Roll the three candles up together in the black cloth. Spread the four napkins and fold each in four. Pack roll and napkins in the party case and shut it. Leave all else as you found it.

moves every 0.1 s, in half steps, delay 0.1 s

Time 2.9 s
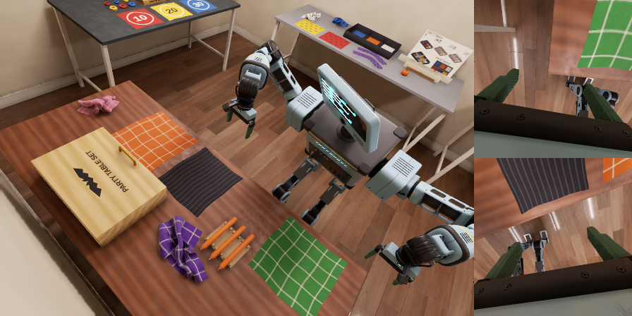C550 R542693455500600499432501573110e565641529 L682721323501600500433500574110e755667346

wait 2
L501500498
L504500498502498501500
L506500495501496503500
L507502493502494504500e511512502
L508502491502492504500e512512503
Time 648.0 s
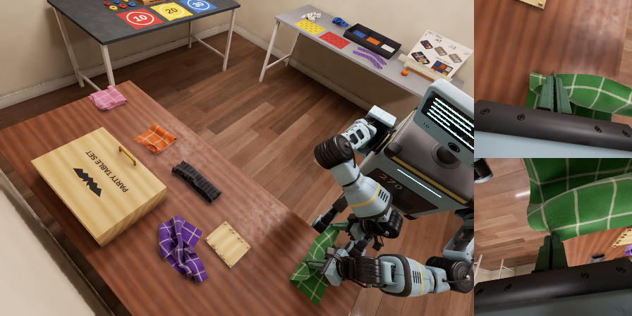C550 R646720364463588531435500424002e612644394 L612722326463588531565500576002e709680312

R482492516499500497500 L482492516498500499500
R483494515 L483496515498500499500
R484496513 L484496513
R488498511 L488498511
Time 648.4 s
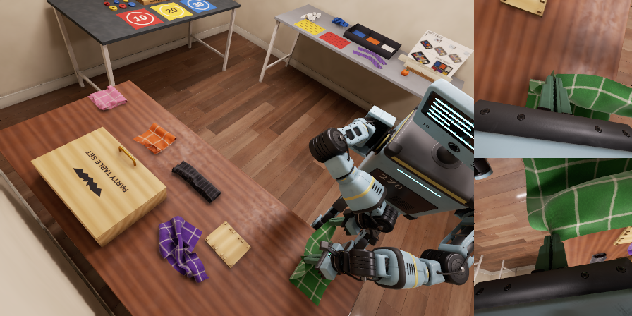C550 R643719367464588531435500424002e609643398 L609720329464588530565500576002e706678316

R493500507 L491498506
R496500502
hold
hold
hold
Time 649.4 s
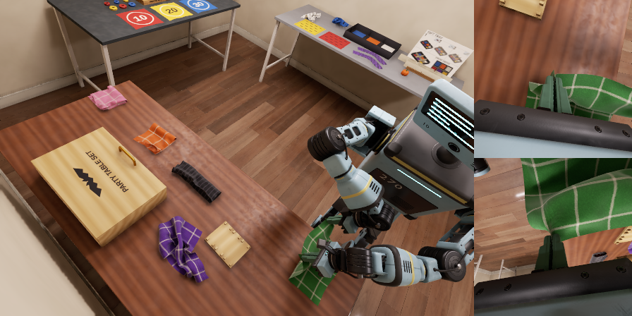C550 R642719368463588531435500424002e608643400 L608721330463588531565500576002e704678318

R504520498505500506500 L505520496505500506500
R506522495505500506500 L508524496507500507500
R509522494505500506500 L507524493507500507500
R510522492504500508500 L510522492505500506500e521518483
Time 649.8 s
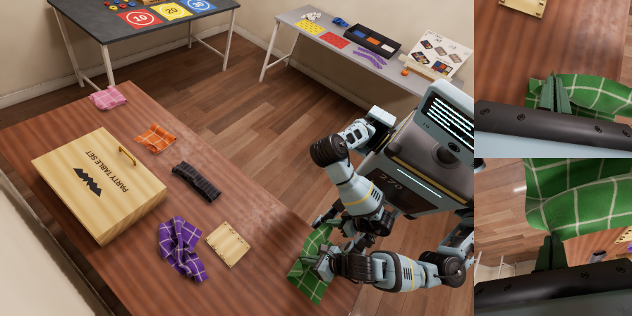C550 R643724367460585534435500424002e610646395 L609726329459585534564500576002e708682315

R511522491504500508500 L511520491505500506500
R512520489505500506500 L512520489505500506500
R512518489507500507500 L513520487507500507500
R512520489507500507500 L512520489506500509500
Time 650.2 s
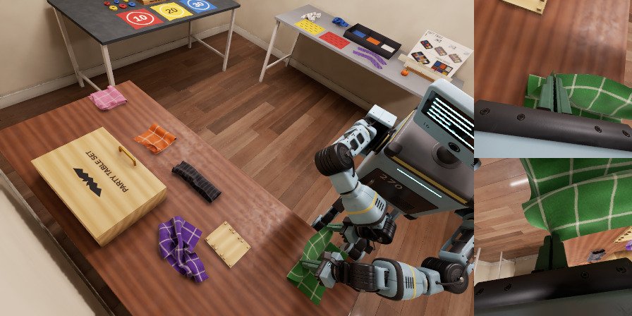C550 R645728365455581538435500424002e615649389 L611730327455581538564500576002e712687312

R512520489505500506500 L512520489506500509500
R512520489505500506500 L511520491505500506500
R511520491504498508500e527512475 L512520489505500506500
R510520490504498508500e530512474 L511520491507500507500
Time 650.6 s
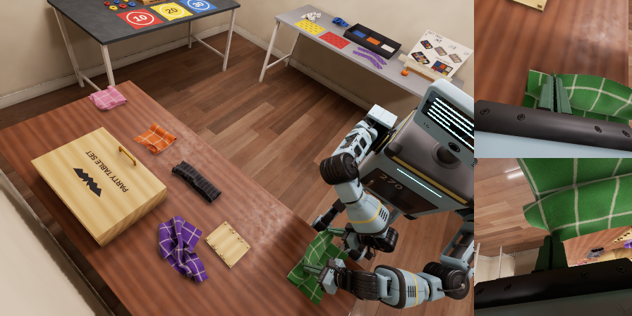C550 R648733362450576542435500424002e622654382 L614735325450576542564500576002e718694309

R510516490505500506500 L511518491505500506500
R508514491504500505500 L507514493504500505500
R505512496502500504500 L506510495502500504500
R502506497503500502500 L505506496503500502500
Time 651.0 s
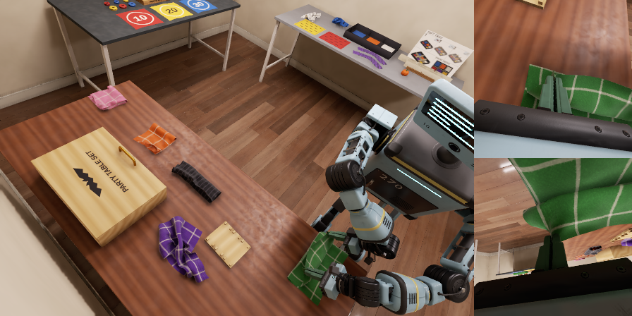C550 R650736361447573544436500423002e626657378 L616738323447573544564500576002e721697308

R501502498 L501502498
R502502501500500500500 L500502500
hold
R500500500
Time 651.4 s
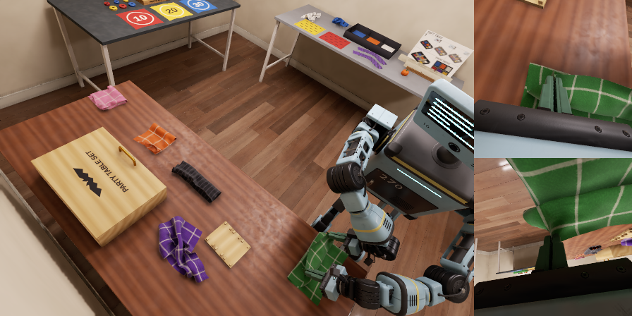C550 R650737361447572545436500424002e627658378 L616739323447572545565500576002e722698308

hold
R501500498 L501502498
R501502498 L501504498
R503506495502500501500 L504506498
R506508495 L506506495501500503500
